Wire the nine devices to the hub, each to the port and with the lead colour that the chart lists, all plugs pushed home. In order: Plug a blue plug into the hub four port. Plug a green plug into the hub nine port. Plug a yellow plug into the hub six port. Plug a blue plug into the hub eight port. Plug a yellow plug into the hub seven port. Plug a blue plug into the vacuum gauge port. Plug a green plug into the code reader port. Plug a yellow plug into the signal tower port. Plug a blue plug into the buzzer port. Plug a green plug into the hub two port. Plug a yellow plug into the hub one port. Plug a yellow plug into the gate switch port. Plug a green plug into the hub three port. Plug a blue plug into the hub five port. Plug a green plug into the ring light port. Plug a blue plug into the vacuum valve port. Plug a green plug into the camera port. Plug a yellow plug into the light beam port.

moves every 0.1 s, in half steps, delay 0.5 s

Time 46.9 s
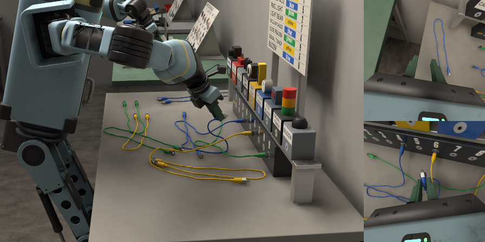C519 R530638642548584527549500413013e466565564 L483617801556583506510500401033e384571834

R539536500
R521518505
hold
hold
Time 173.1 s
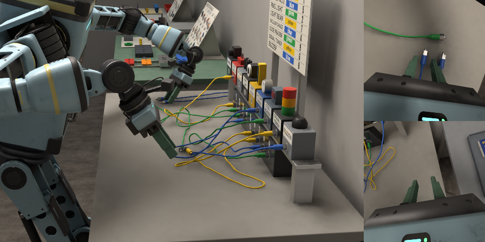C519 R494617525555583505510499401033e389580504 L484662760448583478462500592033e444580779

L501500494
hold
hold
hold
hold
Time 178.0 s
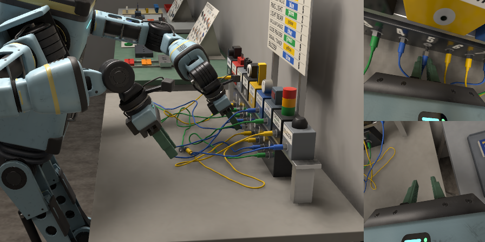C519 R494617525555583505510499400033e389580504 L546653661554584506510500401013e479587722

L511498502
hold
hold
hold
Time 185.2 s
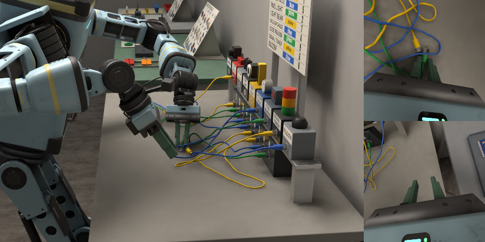C519 R494617525555583505510499401033e389580504 L499662640495583444400500508016e474588737

hold
L500500500
hold
hold
hold
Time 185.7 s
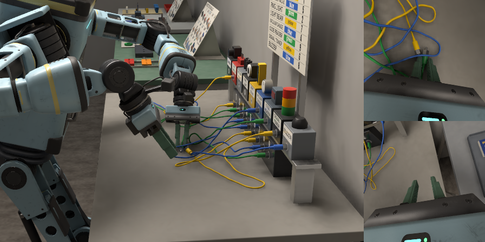C519 R494617525555583505510499400033e389580504 L499662639495583444400500509013e475588736

hold
L502492525
L504478548e489478541
L505444554
L504412545
L505398533501490502500
L510400525501476502500
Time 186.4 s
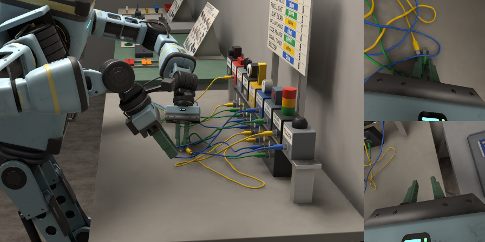C519 R494617525555583505510499400033e389580504 L499661639495583444400500509012e475588736

L519424528503456501500
L526450538503440501500
L530468545501430502500e479472533
L533480548501426502500e478516532
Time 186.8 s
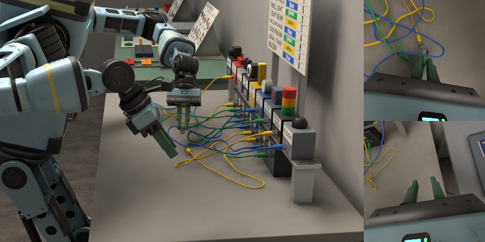C519 R494617526555583505510499401033e389580504 L500647650496583444400500507012e472581746

L534488550501424502500e482530524
L536490553501418502500
L537488555501416502500
L538490556501414502500
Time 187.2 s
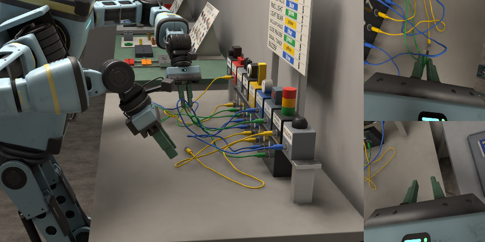C519 R494617525555583505510500401033e389580504 L504632657516584448404500471012e469568754

L547490555501414502500e517498479
L567494556499418503500e524496467
L586500553499428503500e525500462
L596508539501454502500e524504460
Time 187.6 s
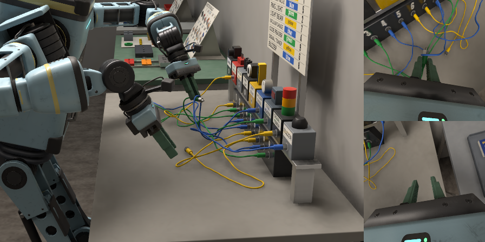C519 R494617526555583505510499401033e389580504 L512629668541584466437499422012e465571759

L591512523501478502500e520506462
L571512512500492500500e515506473
L547506505
L520504501
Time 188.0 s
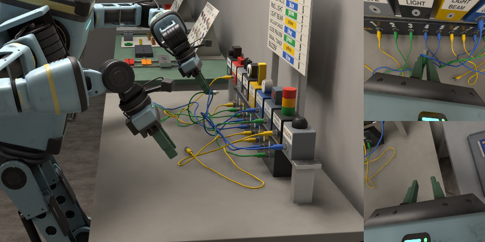C519 R494617525555583505510499401033e389580504 L524627680553585496494499400013e468571755

hold
hold
hold
hold
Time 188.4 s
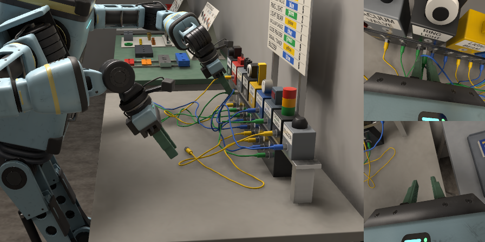C519 R494617525555583505510499400033e389580504 L542630685552585505511500401013e472572748

L504500502
L509498503
L515498504
L519500504
L518500502
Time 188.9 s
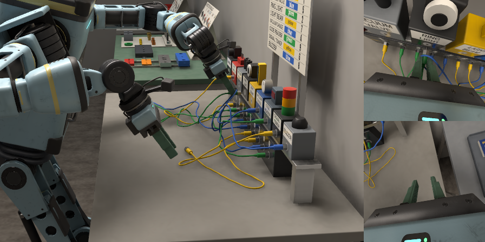C519 R494617525555583505510499401033e389580504 L543630685552585505510500401013e473573747

L519500504
L517500503
hold
L514500503501498497500
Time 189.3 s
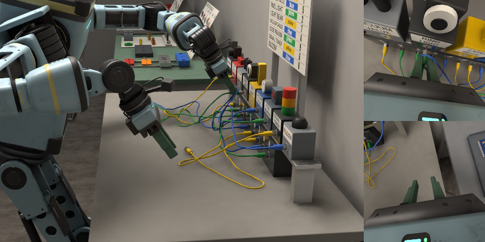C519 R494617525555583505510499400033e389580504 L545629686552585505510500401013e473573746

hold
hold
hold
L501500502
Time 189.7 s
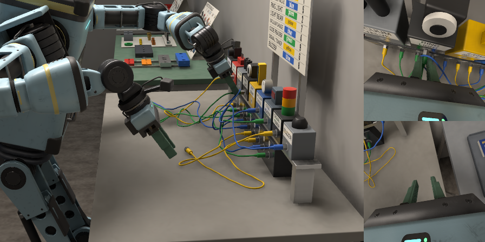C519 R494616525555583505510499401033e389580504 L546630686551586505510500401012e474573745

L491500501
L490504500
L496506501
L503506501
L508506502
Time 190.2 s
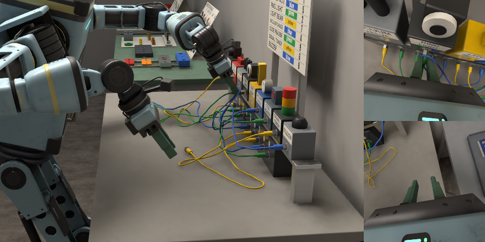C519 R494616525555583505510499401033e389580504 L546630686551586505511500401012e474573745

L514502503
L517500503
L519500504
hold
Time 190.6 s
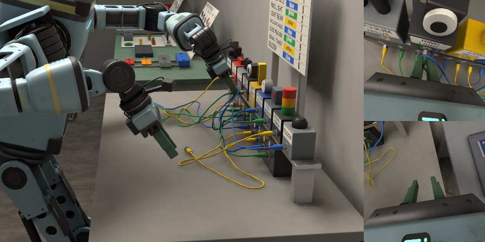C519 R494617525555583505510499400033e389580504 L546630686553585505511500401012e473573746

hold
hold
L504498502
L494496502
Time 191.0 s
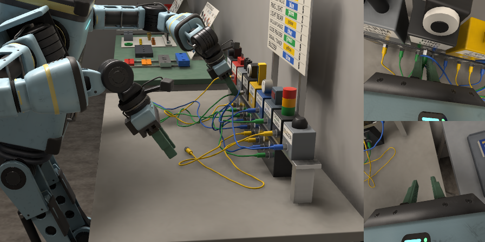C519 R494617525555583505510499401033e389580504 L546630686551586505511500401012e474573745

L493492500
L497488499
L503488501
L511492502
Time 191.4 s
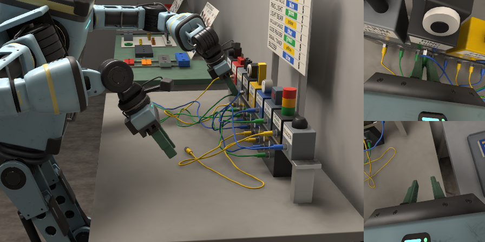C519 R494616525555583505510499401033e389580504 L546631686550586505511500401012e474573745

L517498503
L518498502
L517498503
hold
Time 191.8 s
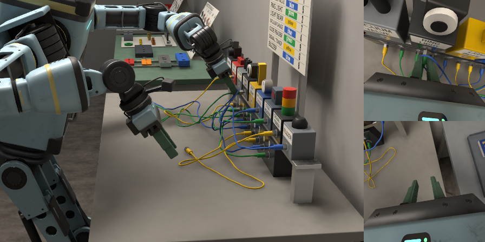C519 R494617525555583505510499400033e389580504 L545629686551586505511500401013e473573746

hold
L501498502
L490500500
L490510500
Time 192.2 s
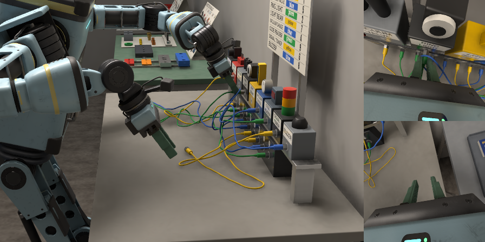C519 R494616525555583505510499401033e389580504 L546629686550586505511500401013e474573745

L494518499
L503516501
L508508502
L514504503
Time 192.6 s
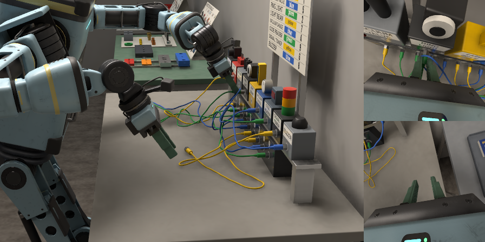C519 R494617525555583505510499400033e389580504 L546629686552585505511500401013e474573745

L518502502
L518500502
hold
hold
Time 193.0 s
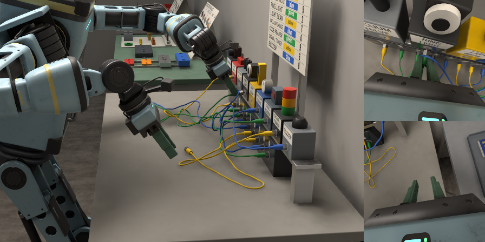C519 R494617525555583505510499401033e389580504 L546631686552585506511500401013e473574746

L504498502
L493496500e496490508
L493484500
L497472499
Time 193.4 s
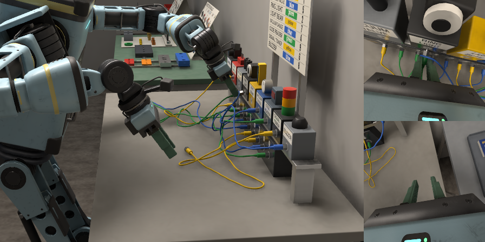C519 R494616525555583505510499401033e389580504 L546632686550586505511500401013e474574745

L506478501
L513490501
L516498502
L518498502
hold
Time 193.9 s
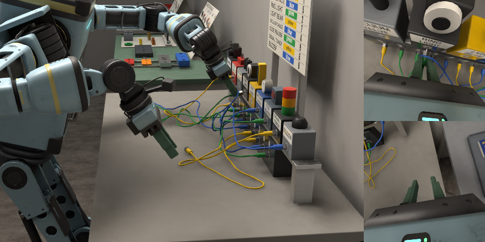C519 R495617525555583505510499401033e389580504 L545631686551586505511500401013e473573746

hold
hold
L504500502
L493502500
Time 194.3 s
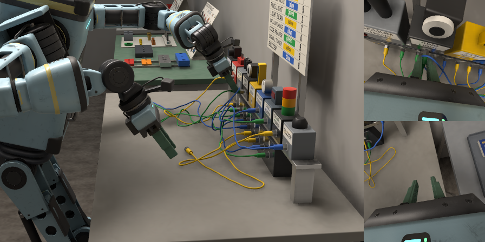C519 R494617525555583505510499401033e389580504 L546628686551586506511500401013e474572745

L493508497
L496516493
L501512494
L507506496
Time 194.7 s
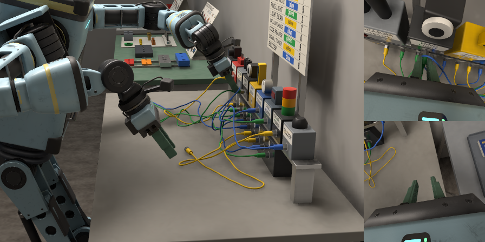C519 R494616525555583505510499401033e389580504 L546628686551586506511500401013e474572745

L512504497
L518504498
hold
hold
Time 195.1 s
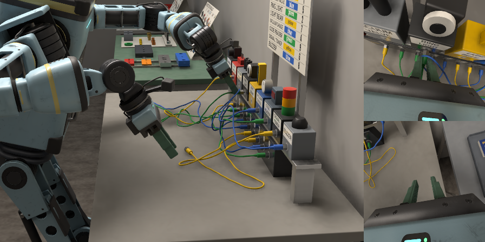C519 R494617526555583505510499401033e389580504 L546629686553585506512500401013e474573745

hold
L501502494
L491504497
L490504500
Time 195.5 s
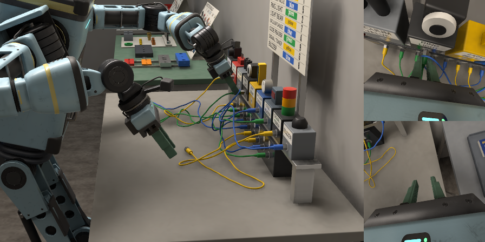C519 R494616526555583505510499401033e389580504 L546630686551586506512500401013e474573744

L493504507
L500504507
L507502507
L514502507
L519500507
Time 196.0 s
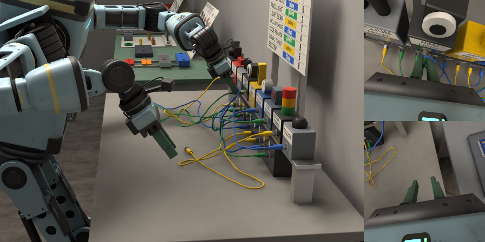C519 R494617526555583505510499401033e389580504 L546629686552585507512500401013e474573745

L517500508
hold
hold
L502500506
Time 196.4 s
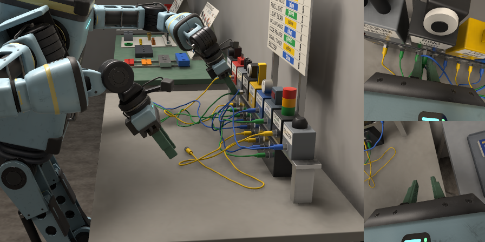C519 R494617525555583505510499400033e389580504 L546630686552585505510499401013e473573746

L491500504
L491498497
L494494492
L504494492
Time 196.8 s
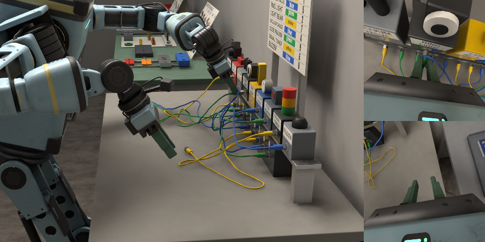C519 R494616525555583505510499401033e389580504 L546630686551586505510500400013e473573745

L511496495
L517498496
L518498498
L516498499
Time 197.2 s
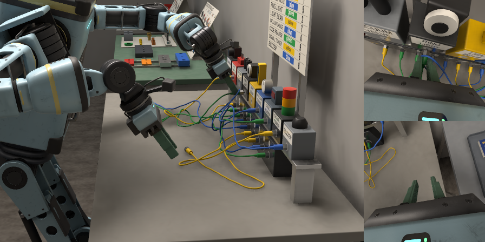C519 R495617525555583505510500400033e389580504 L546630686552585505510500401013e473573746

hold
hold
L501498497
L491500497e496494512
